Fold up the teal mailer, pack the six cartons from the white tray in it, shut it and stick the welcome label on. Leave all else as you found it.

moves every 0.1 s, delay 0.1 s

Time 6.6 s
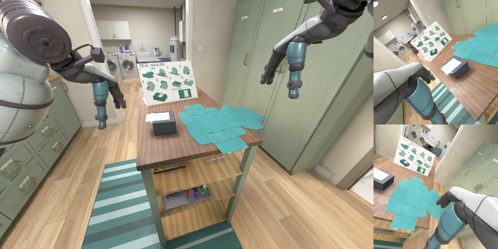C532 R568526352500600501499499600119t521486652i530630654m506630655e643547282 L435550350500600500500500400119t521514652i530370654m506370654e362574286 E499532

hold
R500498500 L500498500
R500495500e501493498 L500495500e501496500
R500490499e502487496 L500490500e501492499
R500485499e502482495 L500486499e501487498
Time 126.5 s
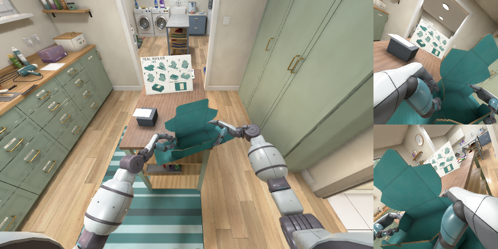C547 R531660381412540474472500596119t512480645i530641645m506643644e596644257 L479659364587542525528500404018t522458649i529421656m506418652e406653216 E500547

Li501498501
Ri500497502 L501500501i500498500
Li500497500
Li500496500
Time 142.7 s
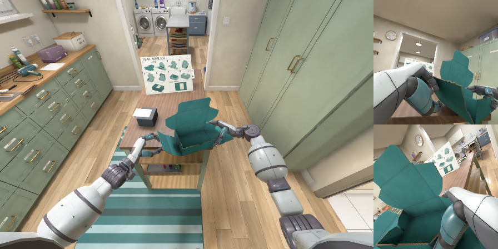C547 R531660381412540475472500596119t514478644i530641646m506642646e596645257 L462650355576548544507561421028t521466653i530419654m506418655e361626218 E500547

L507493509510510510500
L507493509510509510500
L507493509510509509500
L508493508509510509500
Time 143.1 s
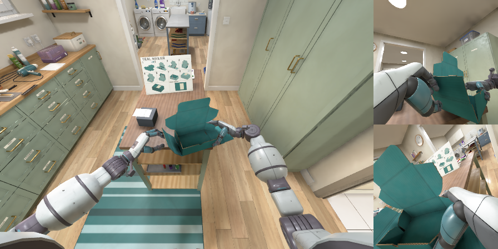C547 R531660381412540475472500596119t514478644i529640646m506642646e596645257 L465647359574552542488572432028t521466653i530418655m506418655e354619232 E500547

L506494506507508508500
Li500498500
L501500500501501501500
hold
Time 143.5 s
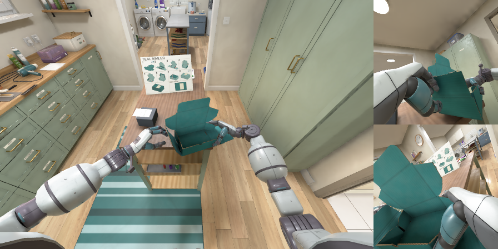C547 R531660381412540475472500596119t514478644i530640646m506642646e596645257 L467646360573555540476576440028t521466653i530418654m506418655e351614238 E500547

hold
L500500501
Ri499495501
L500500501
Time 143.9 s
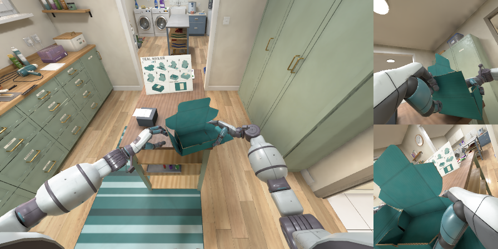C547 R531660381412540475472500596119t514478644i529640646m506642646e596645257 L467645360573555540476576440029t521466653i530417654m506418655e351614239 E500547

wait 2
Li500499501
hold
Rt502501500i500497502m500500499
Rt507496497i500501500m500503498
Rt506495497i500503499m500504498
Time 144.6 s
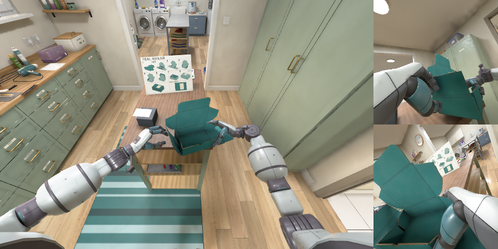C547 R531660381412540475472500596119t515479644i530640645m506642646e596645257 L467645361573555540476576440029t521466653i530417655m506418655e351614239 E500547

Rt502495497i500505498
Rt499497498i500505498
Rt502498499i500505498m500501500 Li500500499
Rt504497498i500503498m500501500
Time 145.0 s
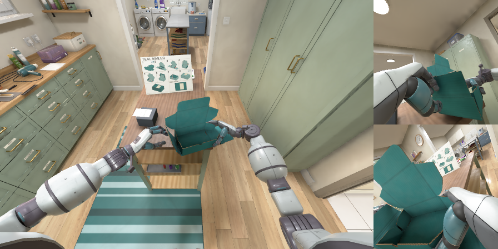C547 R531660381412540474472500596119t515475642i530646643m506646644e596645257 L467645361573555540476576440029t521466653i530417655m506418655e351614239 E500547

hold
Rt506498499i500501499
Rt507498499
Rt507497499
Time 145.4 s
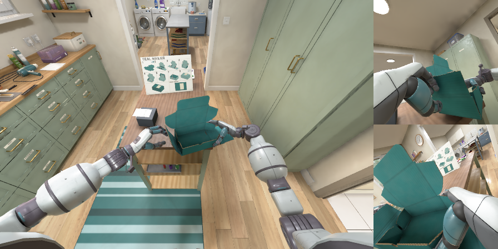C547 R531660381412540474472500596119t517476643i530649641m506646644e596645257 L467645361573555540476576440028t521466653i530418654m506418655e351614239 E500547

R500500499t508498499i500499501 Li500499501
R500499498t508498499
Rt507498499
Ri500498501
